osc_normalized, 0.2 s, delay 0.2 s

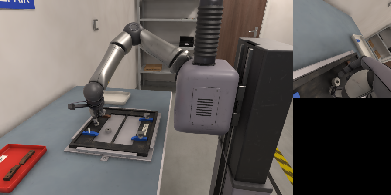R 459 -110 23, 0 0 -100, 33 -94 0, 16, tips 13 20 105, 12 59 106, 5 37 62, -8 33 56. Base. Camera 124 589 458, 15 -91 -40, -99 -16 0

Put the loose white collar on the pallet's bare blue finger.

[0.000, 0.000, 0.000, 0.000, 0.000, 0.000, 0.77, -0.001, 0.038, 0.000, 0.007, -0.042, 0.000, 0.000, 0.000, 0.000, 0.000, 0.000, 0.000, 0.000, 0.000, 0.000]
